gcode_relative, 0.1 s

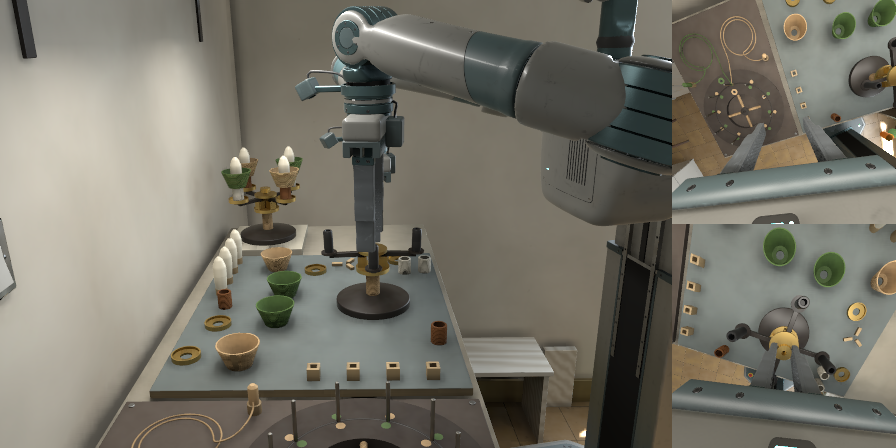R 518 -35 172, 0 0 -100, 0 -100 0, 25. L 595 300 294, 0 0 -100, -36 -93 0, 70. Base. Camera 760 1056 564, -15 -94 -31, -99 17 -3

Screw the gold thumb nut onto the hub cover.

T1 G91 G1 X0.2 Y-0.2 Z-1.2 A0.0 B0.0 C0.0 S0.0
